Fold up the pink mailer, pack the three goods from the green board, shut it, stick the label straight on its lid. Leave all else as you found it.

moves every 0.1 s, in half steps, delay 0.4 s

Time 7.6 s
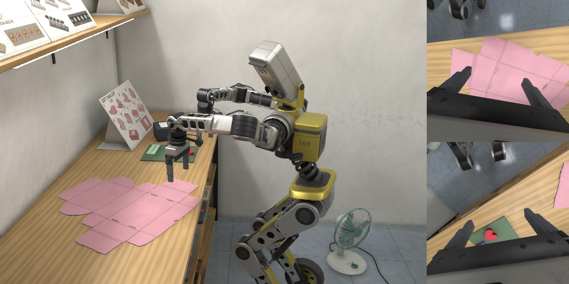C522 R488685711500600500458500409110e529644769 L463683620500600500458500409110e521618578

hold
B500500502
B500500508
B499500516
B498500525
L501500498 B498500534
B498500541
R500500497 B497500548
L501500498 B497500555
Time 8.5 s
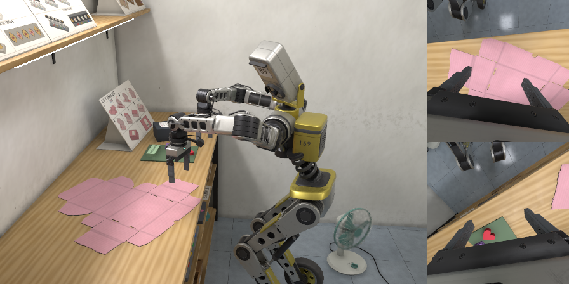C522 R487685708500600500460500408110e526644766 L465683616500600500461500408110e526618575

B496500562
B496500567
B496499571
B496499576
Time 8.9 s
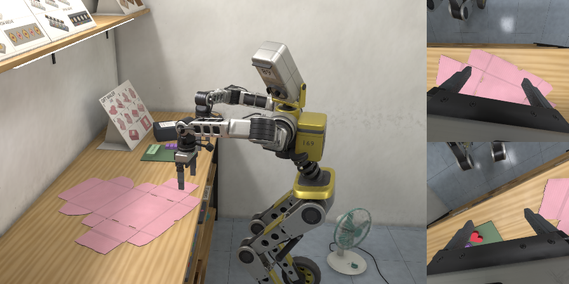C522 R486685695500600500473500404110e516644756 L476683601500600500473500404110e543618567

L500500500 B496500579
L501500498 B495500582
B495500584
R500500500 B495499585
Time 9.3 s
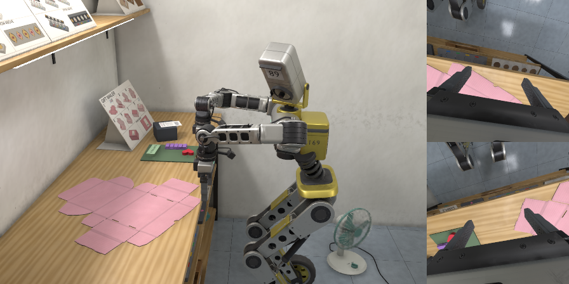C522 R487685674500600500492500400110e504644740 L496683580500600500493500400110e569619561

B495499585
B495500584
B496500582
B496500579
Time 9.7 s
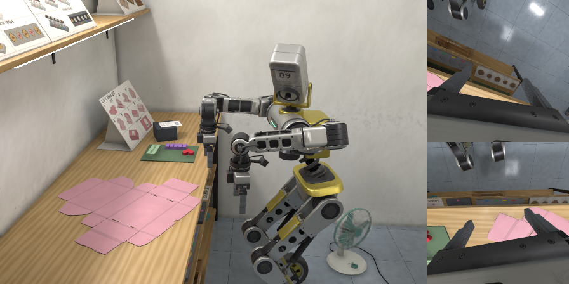C522 R494685650500600500517500401110e494644718 L526683561500600500517500401110e602619560

B496499576
B496500573
B496500568
B496500562
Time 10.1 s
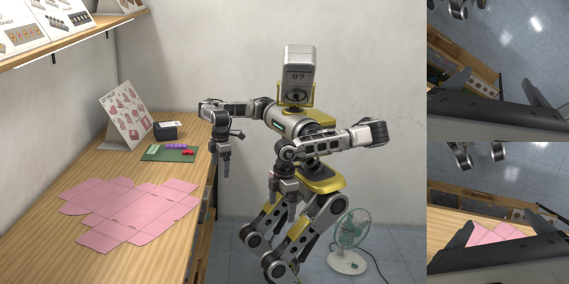C522 R507685628500600500541500409110e490644694 L560683550500600500541500409110e633619567

B496500556
B497500549
B498500542
R499500502 L497500500 B498500534
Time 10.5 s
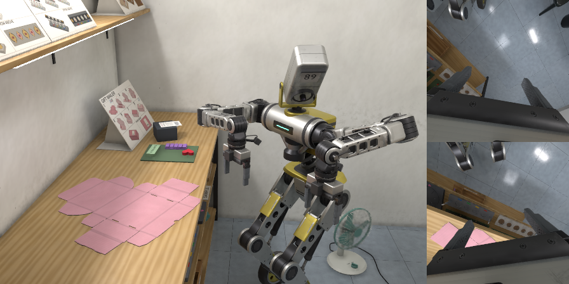C522 R520685614500600500557500418110e491644678 L586683547500600500557500418110e652619576

B499500526
B499500518
R497500500 L498500499 B500500510
B503500503
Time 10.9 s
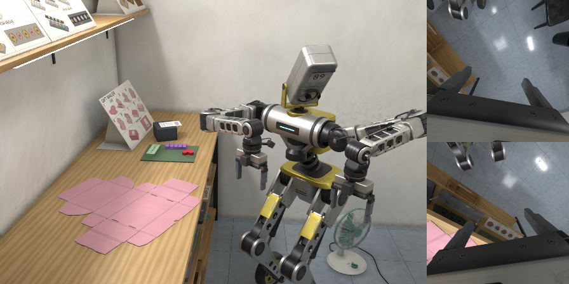C522 R533685604500600500570500428110e495644662 L610683549500600500570500428110e671619589

B514500500
B528500499
L497502498 B542500499
B553500500
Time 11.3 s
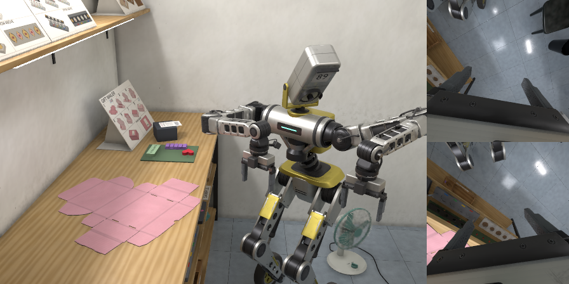C522 R537685602500600500573500431110e495644659 L616683550500600500573500432110e674619592

B560500500
B561500500
B558500500
B552500500
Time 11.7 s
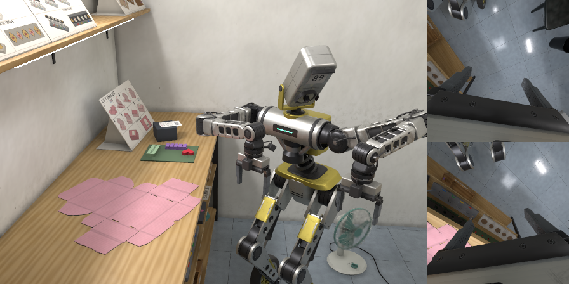C522 R530685594500600500573500431110e488644651 L609683542500600500573500431110e667618584

B542500499
B528500499
B513500500
B502500497
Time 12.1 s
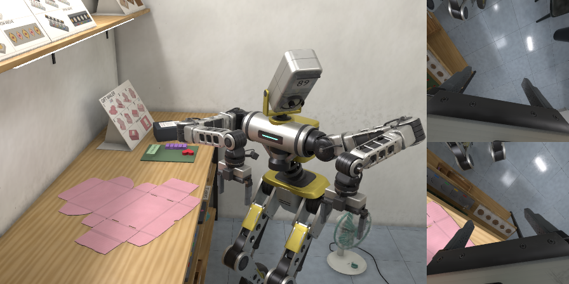C522 R512685576500600500573500431110e471644633 L591683524500600500573500431110e649618565

B498500489
B499500478
B500500468
L497502500 B500500459
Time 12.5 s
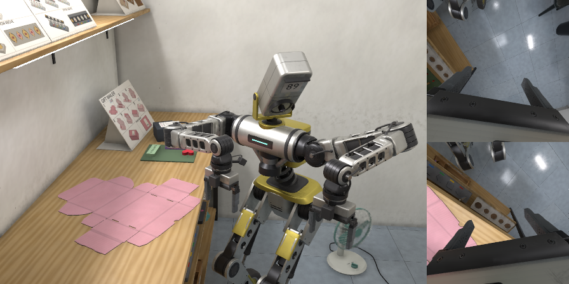C522 R503685566500600500573500431110e462644624 L582683514500600500573500431110e640618555

R499500502 L497500500 B500500450
B501500443
B501500436
B500500430
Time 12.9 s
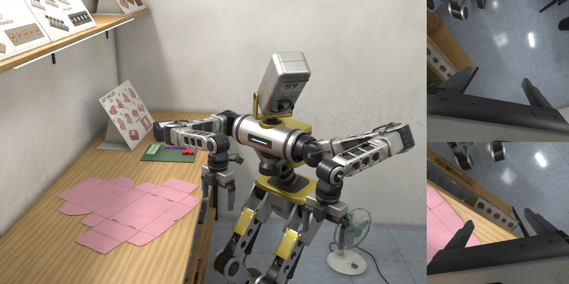C522 R499685570500600500569500427110e461644630 L574683513500600500569500427110e635618551

R499500502 B500500425
L499500502 B500500421
B500500418
B500500417
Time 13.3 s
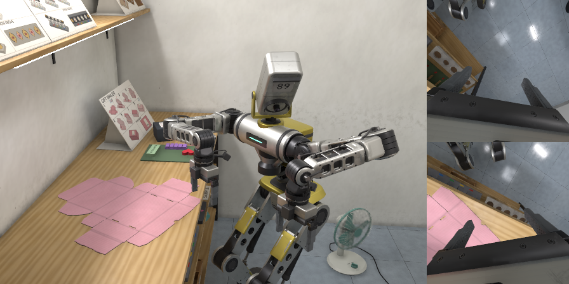C522 R485685583500600500553500415110e459644652 L548683513500600500554500416110e612618538

B500500418
B500500419
B500500421
B500500425
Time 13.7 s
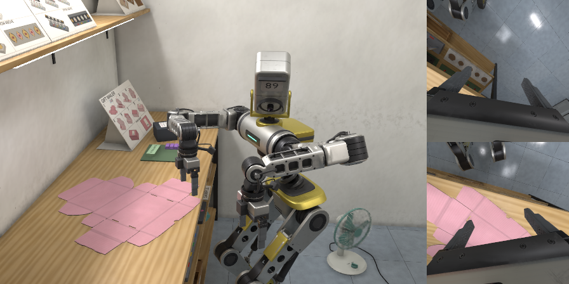C522 R473685600500600500535500406110e460644670 L520683519500600500535500406110e591618530

B500500430
B500500435
B500500442
L501500498 B500500450
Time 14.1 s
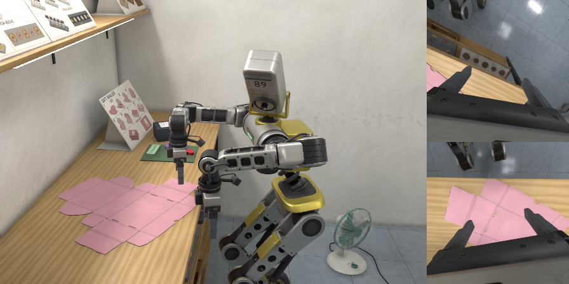C522 R463685626500600500509500400110e471644699 L487683535500600500509500400110e555618527

B500500459
R501500498 B500500468
R500500497 B500500478
L501500498 B500500488
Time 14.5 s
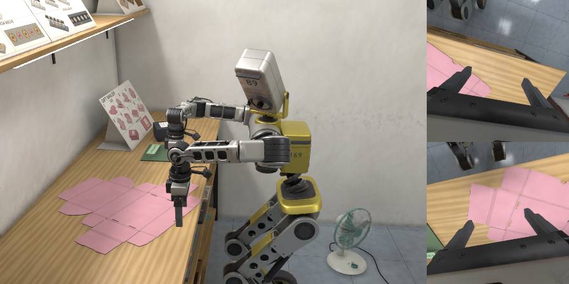C522 R460685642500600500492500400110e479644711 L469683548500600500492500400110e537618529

hold
hold
hold
hold
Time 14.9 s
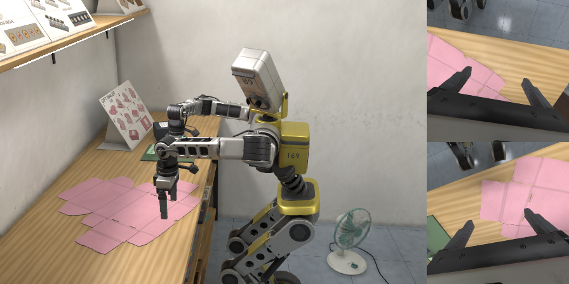C522 R460685653500600500482500402110e486644719 L459683558500600500482500402110e525618532

hold
L498500499
L495500496499498504500
L488500493498498509500
L480500490499496512500e505512494
L472498484498494516500e504518491
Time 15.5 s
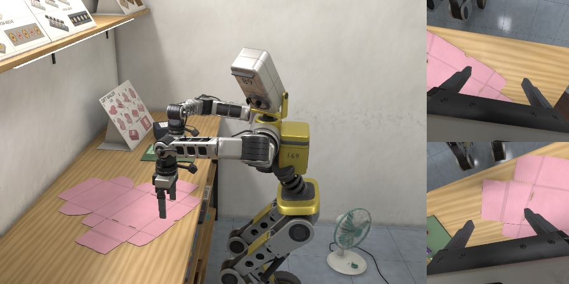C522 R460685653500600500482500402110e486644719 L459683558500600500482500402110e525619532

L464498481499494522500e510522487
L457496480498494526500e510524487
L451492478497492530500e510528487
L444488478499492534500e511532486
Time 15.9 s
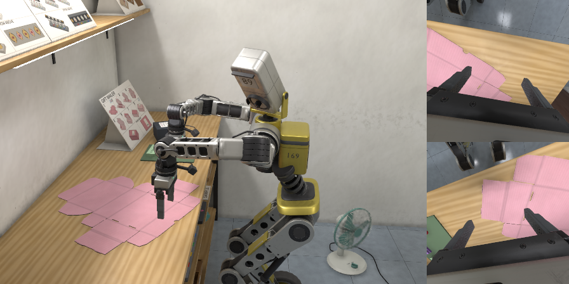C522 R460685653500600500482500402110e486644719 L455683557493600499484498401110e526621530

L438484479498492539500e508536486
L432478481499492542500e505540486
L425468486501494546500e502546487
L422458491500496550500e498546489
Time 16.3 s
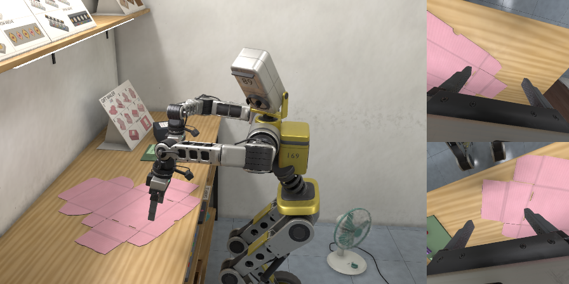C522 R460685653500600500482500402110e486644719 L448682553477597497489494401110e528625528

L420448500500498553500e492546491
L420438510501500556500e488548493
L418426518501506558500e480546497
L417426527495516559500e476542499
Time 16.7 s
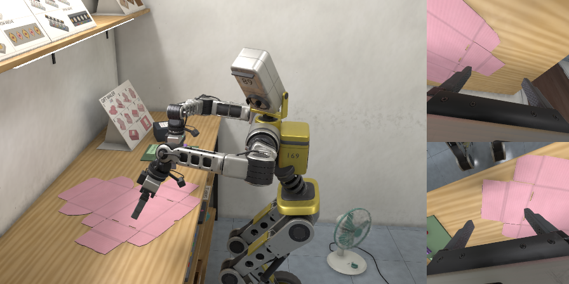C522 R460685653500600500482500402110e486644719 L433677549449586495497492400110e529634526

L419430537485526559500e470534503
L427434550478534559500e469532504
L439436564473538559500e467534507
Re501500498 L452460574462542554500e466528509
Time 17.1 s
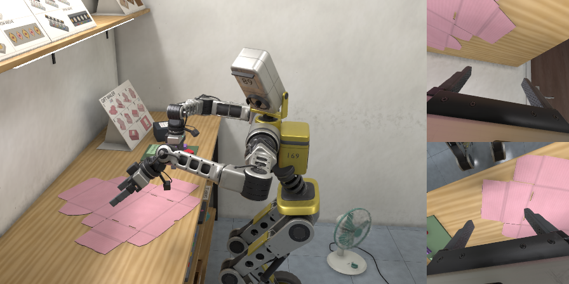C522 R460685653500600500481500402110e486644719 L414662551416554497498491400110e524646524

Re501500498 L465492579447542547500e467520510
L476512585437542543500e467516510
L489528594433546542500e466514512
L499538594434546540500e468508513
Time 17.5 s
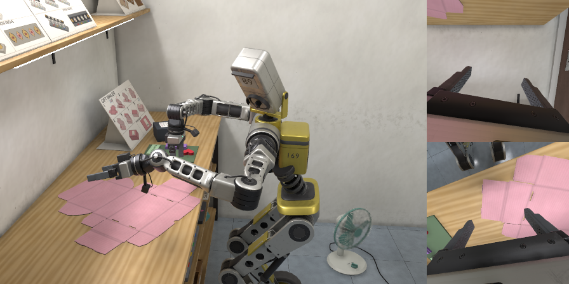C522 R460685653500600500481500402110e486644719 L400650560403520511484474405110e519652525

L499532552445532533500e474496508
L496522512452520527500
L507508528449528531500
Re500502500 L526508575441546538500e473482512
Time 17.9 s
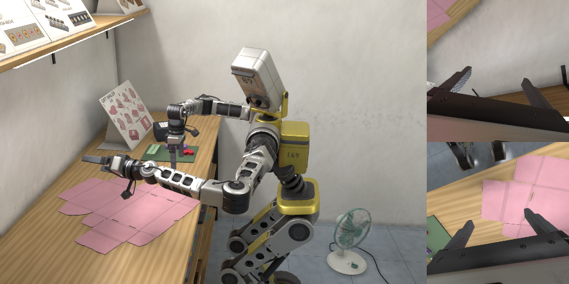C522 R460685653500600500482500402110e485644719 L395651579408500539472431434110e511655528

Re500504500 L543520595434558540500e467476517
L553536583429562537500e468474519
L557554561427560530500e471472518
L556566535427558523500e474468518
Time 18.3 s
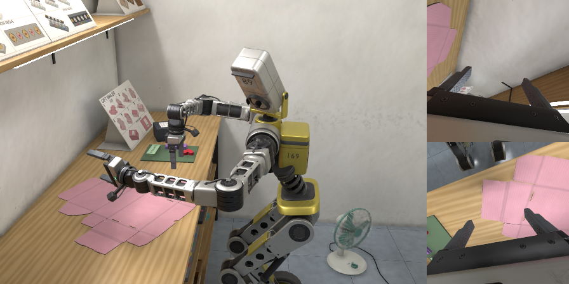C522 R460685653500600500481500402110e486644719 L396656590422499563484404479110e505653530

L554572505428554518500e477462517
L548570479430548512500e484460515
L544566455431544508500e486460515
L538558436432540504500e489462514
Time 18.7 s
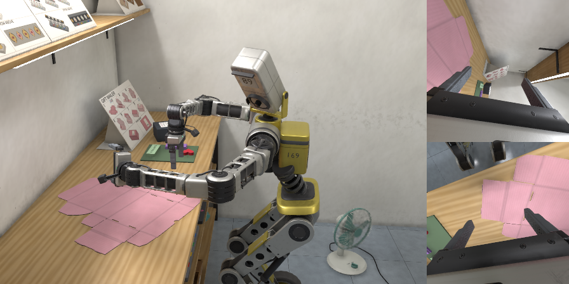C522 R460685653500600500482500402110e485644719 L407664606454523585511406532110e499647534

L533546420436534499500e492462514
L530532410438526496500e496462512
L528520406442522494500e500466510
L526508407449518491500e500468510
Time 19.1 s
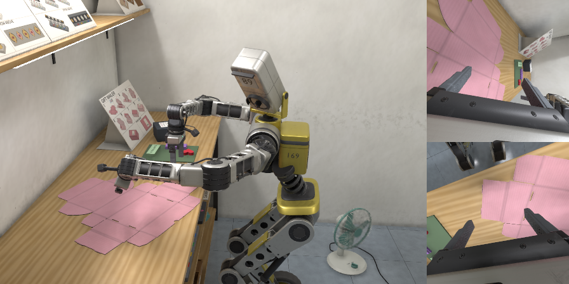C522 R460685653500600500481500402110e485644719 L416677602476558578533429562110e497641536

L523500410454512491500e501470508
L520492417460508490500e504474508
L519488429466506492500e502478507
L516488442473504492500e504482505
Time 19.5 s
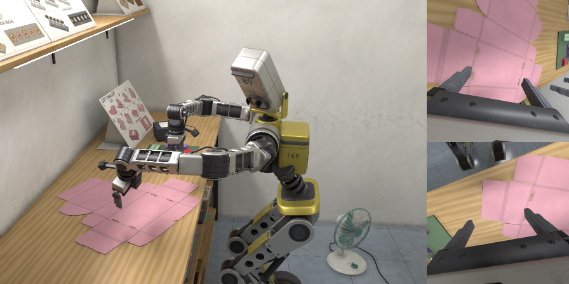C522 R460685653500600500482500402110e485644719 L423685581493590544549465580110e497631539

L513488452478504493500e501486506
L511490466484502495500e502490504
L504494481490500497500
L503498492
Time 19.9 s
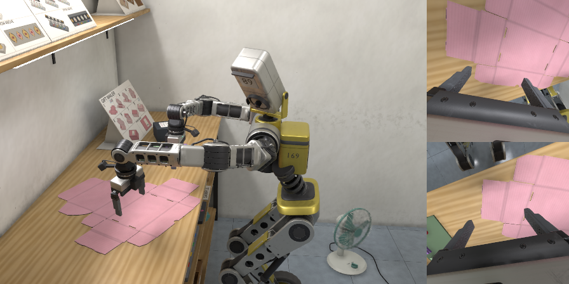C522 R460685653500600500482500402110e485645719 L427683565501598520552483584110e497627540

hold
hold
hold
R507498490501544498460
